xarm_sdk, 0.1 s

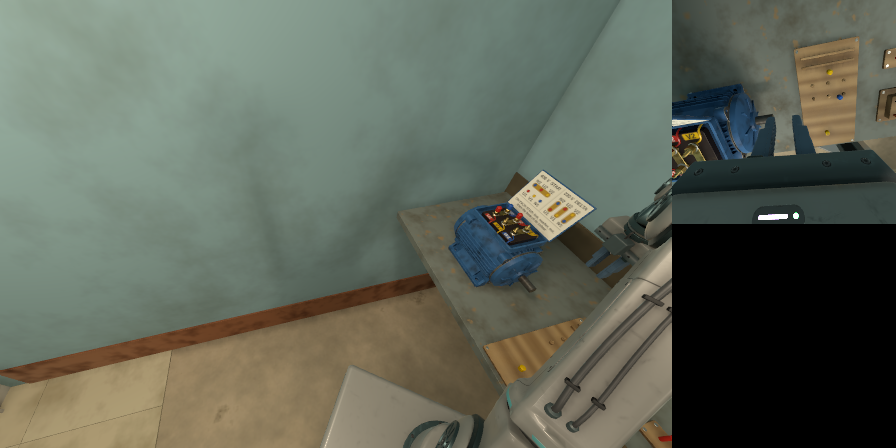R 558 -259 231, 0 0 -100, -85 -52 0, 21. Base. Camera -3 181 750, 64 26 -73, 38 -92 0
arm.set_servo_cartesian([557.6, -258.8, 231.1, -179.8, 0.0, -58.8])
arm.set_gripper_position(163)
base.move(0.0, 0.0, 0.0)

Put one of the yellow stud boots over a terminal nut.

arm.set_servo_cartesian([524.7, -294.1, 200.0, -179.9, -0.1, -58.8])
